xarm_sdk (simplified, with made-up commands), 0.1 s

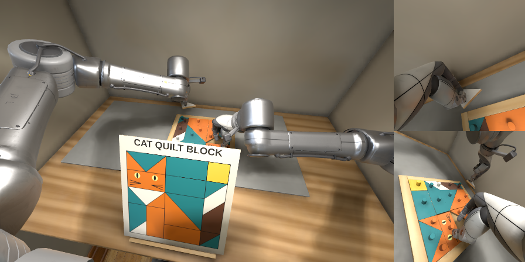R 553 -10 72, 1 1 -100, 79 61 1, 12, tips 15 31 134, 16 70 135, 7 47 72, -11 45 65. L 767 169 91, 0 1 -100, -98 -21 0, 1, tips 16 -37 134, 17 -61 136, 7 -49 68, -11 -46 60. Base. Camera 136 13 544, 69 11 -71, 16 -99 0
right.set_servo_cartesian([552.5, -9.6, 72.4, 179.5, 0.0, 127.8])
right.set_gripper_position(96)
right.move_thumb(15.3, 30.6, 133.9)
right.move_index(16.3, 70.3, 135.1)
right.move_middle(7.2, 46.7, 72.3)
right.move_ring(-10.6, 44.9, 65.5)
left.set_servo_cartesian([766.9, 169.4, 91.4, -179.8, 0.7, -77.9])
left.set_gripper_position(10)
left.move_thumb(16.4, -37.4, 134.3)
left.move_index(17.2, -61.0, 135.6)
left.move_middle(7.0, -48.8, 67.6)
left.move_ring(-10.7, -46.1, 60.4)
base.move(0.0, 0.0, 0.0)

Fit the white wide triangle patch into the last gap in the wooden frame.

right.set_servo_cartesian([576.3, -31.9, 107.9, 180.0, -0.2, 120.3])
right.set_gripper_position(87)
right.move_thumb(15.7, 31.6, 134.5)
right.move_index(16.3, 70.1, 135.2)
right.move_middle(7.2, 46.7, 79.3)
right.move_ring(-10.6, 43.9, 70.5)
left.set_servo_cartesian([745.1, 147.9, 90.6, -180.3, 0.1, -98.4])
left.set_gripper_position(0)
left.move_thumb(16.3, -46.2, 131.2)
left.move_index(18.3, -52.6, 133.3)
left.move_middle(6.9, -48.4, 68.1)
left.move_ring(-10.7, -46.6, 60.6)
